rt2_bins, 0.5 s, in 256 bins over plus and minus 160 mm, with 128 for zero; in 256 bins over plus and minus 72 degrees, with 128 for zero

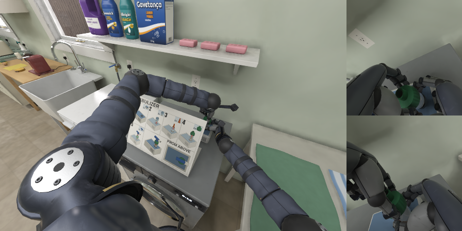R 637 252 107, 14 88 -45, 99 -16 0, 33, tips 16 20 124, 24 68 126, 6 68 125, -10 42 56, -22 42 51. L 638 260 144, 0 1 -100, -88 -48 0, 41, tips 15 -16 124, 24 -72 125, 6 -72 125, -10 -43 56, -22 -42 51. Base. Head 42 42. Camera 111 55 647, 55 50 -67, 67 -74 0

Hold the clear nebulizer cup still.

0 128 128 128 128 128 128 207 128 128 128 128 128 128 128 128 128 128 128 128 128 128 128 127 126 128 128 128 50 184 128 128 128 128 128 128 128 128 128 128 128 128 128 128 128 128 128 128 128 128
